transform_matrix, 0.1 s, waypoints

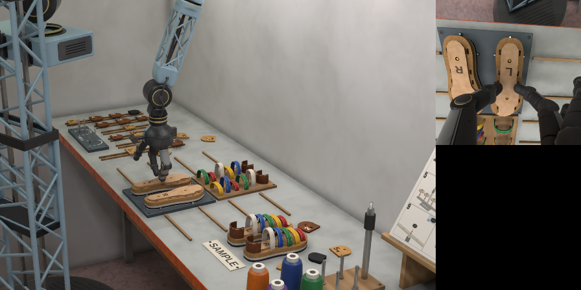R 265 -301 73, 1 1 -100, 41 91 1, 22, tips 0 -24 176, 30 125 157, 0 21 178, -30 123 158. Base. Camera -1354 -1748 1020, 75 56 -36, 60 -80 1
matrix: -0.910 0.414 0.008 0.265 0.414 0.910 0.009 -0.301 -0.004 0.011 -1.000 0.073; gripper: 0.022; thumb: 0.000 -0.024 0.176; index: 0.030 0.125 0.157; middle: 0.000 0.021 0.178; ring: -0.030 0.123 0.158
base: 0.000 0.000 0.000

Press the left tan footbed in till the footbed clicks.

matrix: -0.910 0.414 0.014 0.265 0.414 0.910 0.003 -0.301 -0.011 0.008 -1.000 0.072; gripper: 0.009; thumb: 0.000 -0.018 0.175; index: 0.030 0.124 0.157; middle: 0.000 0.014 0.176; ring: -0.030 0.124 0.157
